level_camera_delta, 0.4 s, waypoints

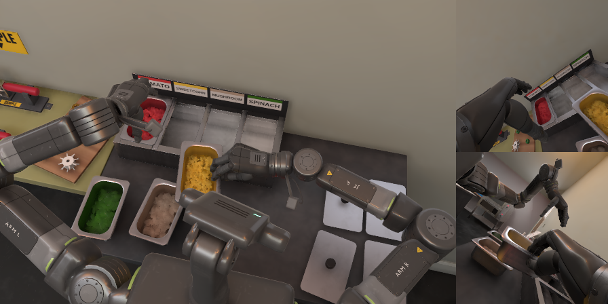R -20 919 529, -70 71 8, -70 -71 7, 0, tips 15 40 124, 24 55 125, 5 55 125, -10 42 56, -22 42 51. L -185 765 601, 6 97 25, -22 26 -94, 96, tips 15 12 123, 21 -106 124, 4 -106 125, -13 -107 122, -28 -104 102. Base. Camera 1077, 0 84 55, 100 -1 0

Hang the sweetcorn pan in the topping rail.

R444494655500511501501t503518493i498491496m500488494r500500501l500500500 L500500500500500500500 B500500500
